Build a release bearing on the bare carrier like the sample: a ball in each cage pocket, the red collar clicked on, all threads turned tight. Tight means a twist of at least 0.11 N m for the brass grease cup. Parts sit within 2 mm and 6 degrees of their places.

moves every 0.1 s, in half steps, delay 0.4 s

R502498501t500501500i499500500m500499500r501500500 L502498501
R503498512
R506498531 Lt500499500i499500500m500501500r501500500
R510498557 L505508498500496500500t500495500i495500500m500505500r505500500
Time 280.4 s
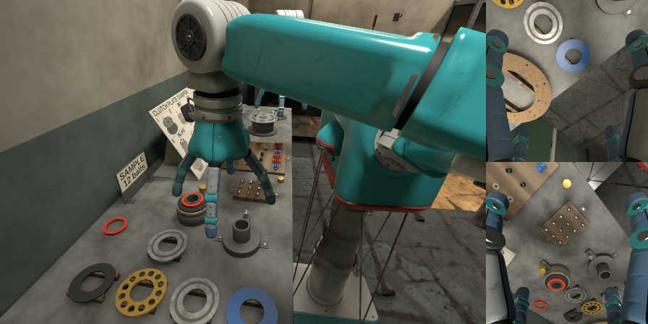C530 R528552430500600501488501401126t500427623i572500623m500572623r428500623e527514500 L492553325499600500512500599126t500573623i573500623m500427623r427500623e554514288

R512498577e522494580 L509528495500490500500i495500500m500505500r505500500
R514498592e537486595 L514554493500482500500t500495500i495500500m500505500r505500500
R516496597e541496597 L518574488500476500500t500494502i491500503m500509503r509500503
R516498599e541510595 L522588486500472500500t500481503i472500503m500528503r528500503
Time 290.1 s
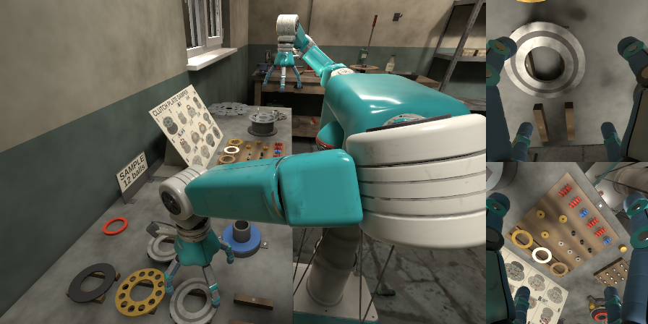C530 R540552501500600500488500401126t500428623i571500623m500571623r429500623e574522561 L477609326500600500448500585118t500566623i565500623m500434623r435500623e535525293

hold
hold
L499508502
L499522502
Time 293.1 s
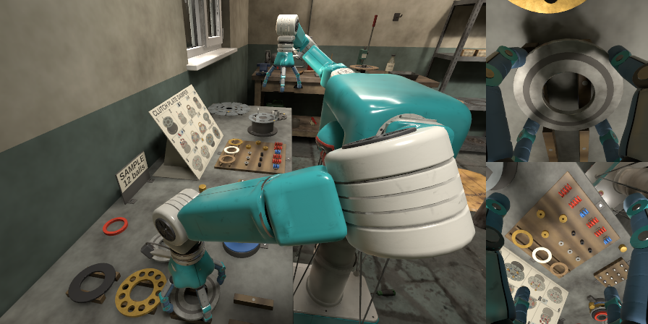C530 R539552501500600500488500401126t500428623i571500623m500571623r429500623e574522561 L476616324500600500448500585093t500556624i554500623m500449624r447500623e533528294

L547480582e480482526
L546492584i475501499r524501498e473482532
L542498578i475501499r524501498e470488533
L538502567i476501499r524501498e471494531
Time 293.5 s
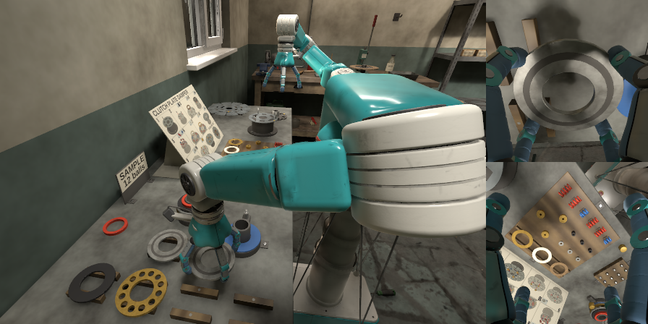C530 R539552501500600500488500401126t500428623i571500623m500571623r429500623e574522561 L483607337499600500448500586093t500556624i554500623m500449624r447500623e534523295

L530504550i476502498r524502498e475496526
L521504536i476502498r524502498
L510500517i476502498r524502498
Li476502498r524502498
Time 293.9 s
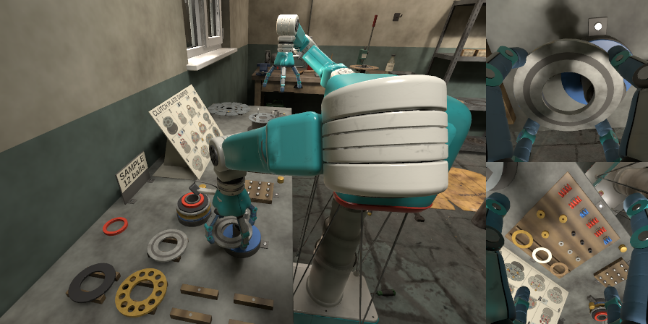C530 R540552502500600500488500401126t500428623i571500623m500571623r429500623e574522561 L494605356499600499448500586093t500556624i554500623m500449624r447500623e529519301

Li476502498r524502498
Li476502498r524502498
Li476502498r524502498
L503506497i476502498r524502498
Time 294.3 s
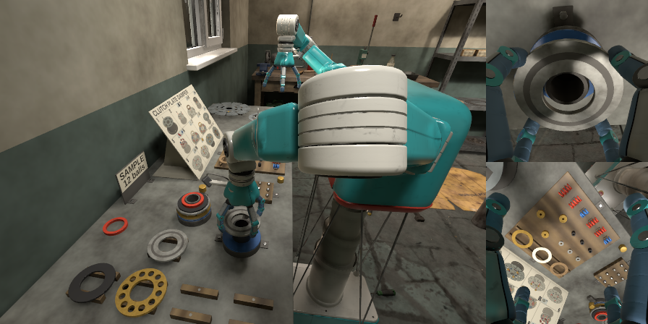C530 R539552501500600500488500401126t500428623i571500623m500571623r429500623e574522561 L499606365499600500448500586093t500556624i554500623m500449624r447500623e525519306

L504516495i476502498r524502498
L503526497i476502498r524502498
L502530501i476503498r524503498
L502530501i476503498r524503498
L501528498i476503498r524503498
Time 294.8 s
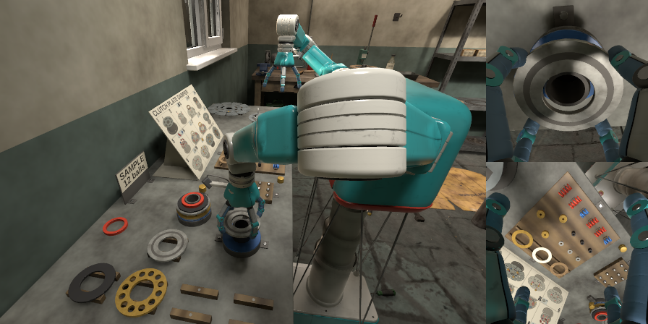C530 R540552501500600500488500401126t500428623i571500623m500571623r429500623e574522561 L499608364500600500448500586093t500556624i554500623m500449624r447500623e525519306

L503522499i476503498r524503498
L502514501t500489500i481502499m500516499r518502499
L502506501t500496500i494501500m500506500r506501500
Lt500501500i501500500m500499500r499500500
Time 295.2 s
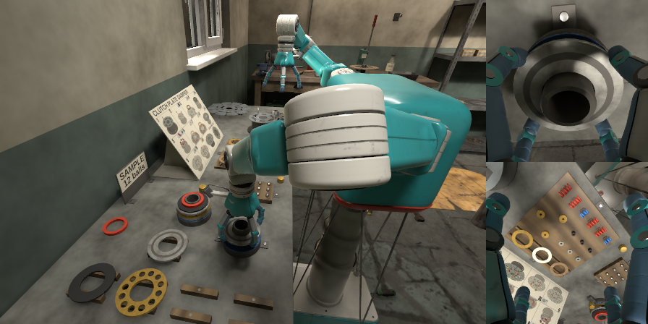C530 R539552501500600500488500401126t500428623i571500623m500571623r429500623e574522561 L499615364500600500448500586093t500556624i554500623m500449624r447500623e523523306

Lt500502500i502500500m500498500r498500500
Lt500503500i503500500m500497500r497500500
Lt500504500i504500500m500496500r496500500
Lt500505500i506500500m500492500r494500500
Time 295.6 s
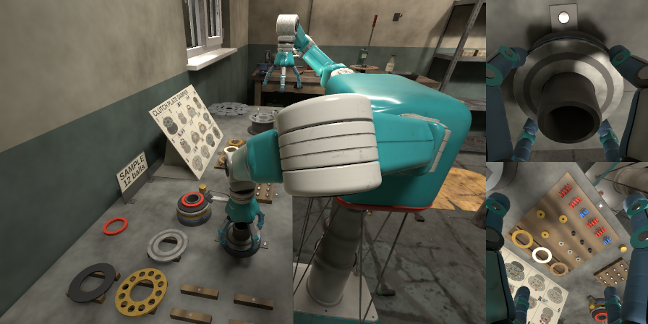C530 R539552501500600500488500401126t500428623i571500623m500571623r429500623e574522561 L499618364500600500448500586095t500556624i554500623m500448624r446500623e521525307

hold
Lt500501499m500495499r496500500
hold
L500494500
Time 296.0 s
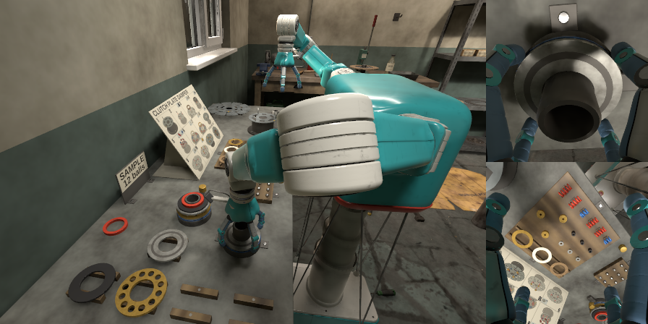C530 R540552501500600500488500401126t500428623i571500623m500571623r429500623e574522561 L499618364499600500448500586103t500560624i558500623m500444624r443500623e522525307

L500476500
L499454497
L486436487
L467430475t500503500i503500500m500496500r497500500e529470484
L444452458t500504500i504500500r496500500e521484487
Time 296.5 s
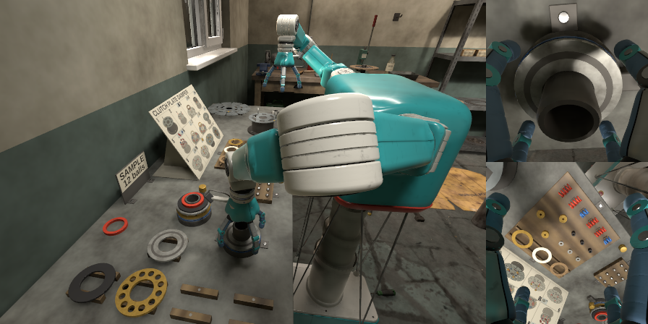C530 R540552501500600500488500401126t500428623i571500623m500571623r429500623e574522561 L499618364500600500448500586111t500562623i562500623m500438623r438500623e522525307

L427482444m500496500e506504492
L416498437
L415498436i501500500
R502498501 L416500437500500500500
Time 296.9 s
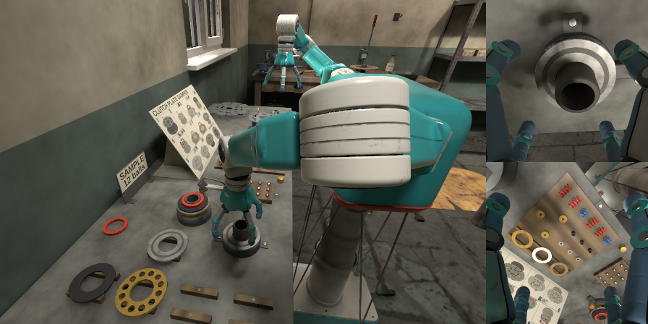C530 R540552501500600500488500401126t500428623i571500623m500571623r429500623e574522561 L495606361499600500448500586112t500563623i563500623m500437623r437500623e527520304

L416502437
L416508437500500500500
L416516437
L419524440
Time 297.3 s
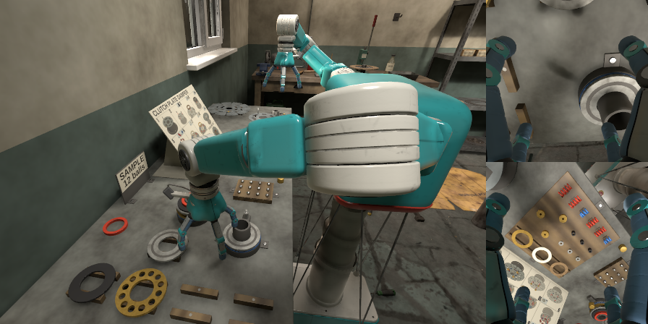C530 R539552501500600500488500401126t500428623i571500623m500571623r429500623e574522561 L480604350500600500448500586120t500566623i566500623m500434623r434500623e527522303

L428526446
L446528459
L467528475
L486516487
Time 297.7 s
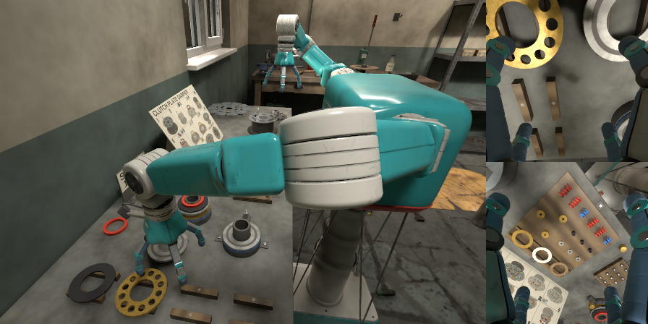C530 R540552501500600500488500401126t500428623i571500623m500571623r429500623e574522561 L459606336501600500448500586120t500566623i567500623m500433623r434500623e521528306

hold
hold
hold
L497516501
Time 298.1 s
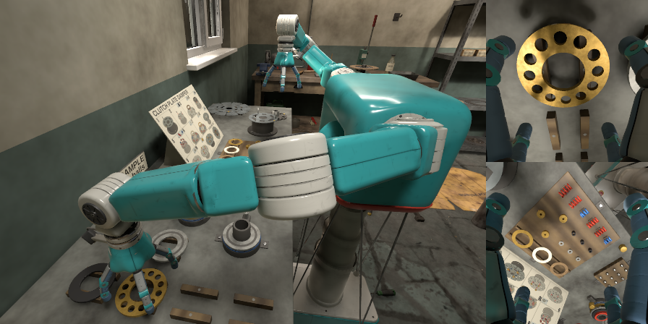C530 R539552501500600500488500401126t500428623i571500623m500571623r429500623e574522561 L446613327501600500448500586120t500566623i567500623m500433623r434500623e514538313

L494532504
L497532503
L499520502
L502508501
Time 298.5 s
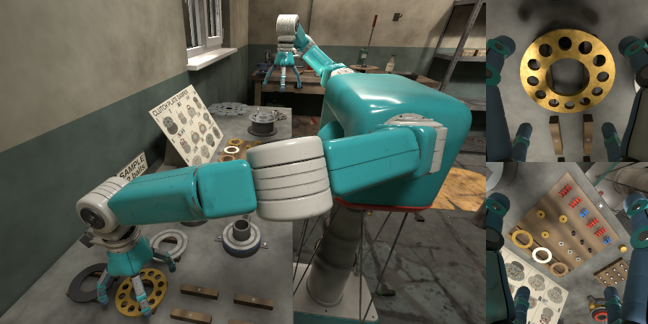C530 R540552502500600500488500401126t500428623i571500623m500571623r429500623e574522561 L446614327500600500448500585120t500566623i567500623m500433623r434500623e514538313

hold
hold
Lt500491500i492500500m500509500r508500500
Lt500487500i488500500m500512500r512500500
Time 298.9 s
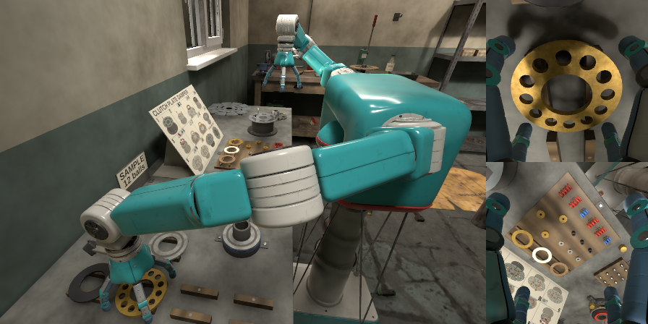C530 R539552501500600500488500401126t500428623i571500623m500571623r429500623e574522561 L445620327500600500448500586120t500566623i567500623m500433623r434500623e513542315

Li489500500m500512500r511500500
Lt500493500i496500500m500505500r504500500
Lt500504501i497500501m500504501r503500501
Lt500497502i486500501m500515501r514500501
Lt500489501i476500499m500525499r524500499
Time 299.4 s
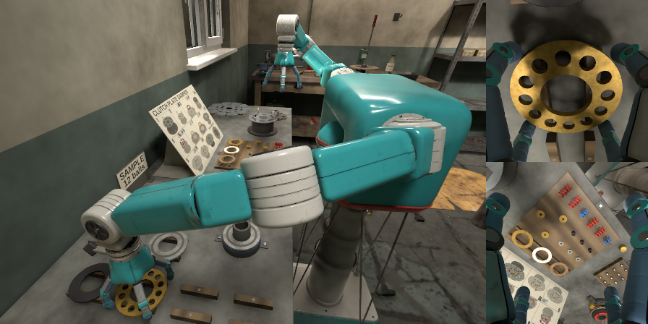C530 R539552501500600500488500401126t500428623i571500623m500571623r429500623e574522561 L445620327500600500448500586105t500559623i560500623m500440623r440500623e513543315

Lt500485500i472500498m500527498r527500498
L502490501t500486500
L505474502
L520460513
L540452529e523446477
L558452541
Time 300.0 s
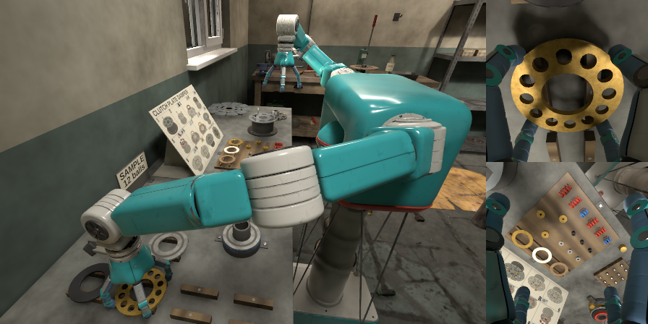C530 R539552501500600500488500401126t500428623i571500623m500571623r429500623e574522561 L445620327500600500448500585098t500557624i556500623m500445623r445500624e513543315

L571456551
L580464557
L582466558
L583470560
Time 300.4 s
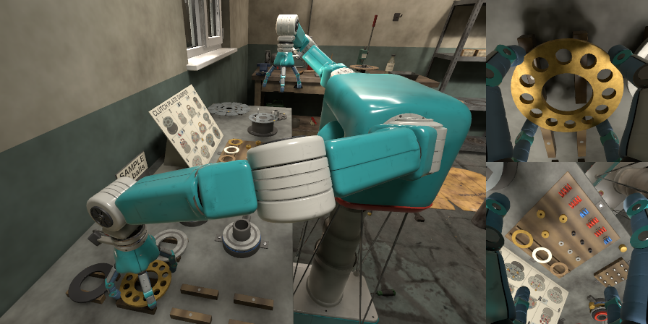C530 R539552501500600500488500401126t500428623i571500623m500571623r429500623e574522561 L449614330500600500448500586098t500556624i556500623m500445623r445500624e515536312

L583480560
L584490561
L585496559
L582498558e503482508
